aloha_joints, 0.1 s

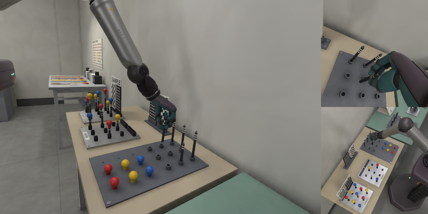R joints -10 59 -13 93 -12 -8 28, 646 1 955, 1 0 -100, 99 -16 1, 1, tips 15 39 124, 24 57 125, 6 53 126, -10 41 61, -22 40 55. Torso joints 864. Base. Camera 369 -553 1208, 40 87 -27, 91 -40 8
[-0.176, 1.022, -0.228, 1.623, -0.203, -0.132, 0.495, 0.01, 0.015, 0.039, 0.124, 0.024, 0.057, 0.125, 0.006, 0.053, 0.126, -0.010, 0.041, 0.061, -0.022, 0.040, 0.055, 0.864, 0.000, 0.000, 0.000]

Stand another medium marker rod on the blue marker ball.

[-0.275, 0.905, -0.251, 1.798, -0.291, -0.189, 0.545, 0.00, 0.015, 0.042, 0.123, 0.024, 0.055, 0.125, 0.006, 0.053, 0.125, -0.010, 0.041, 0.062, -0.021, 0.040, 0.056, 0.864, 0.000, 0.000, 0.000]
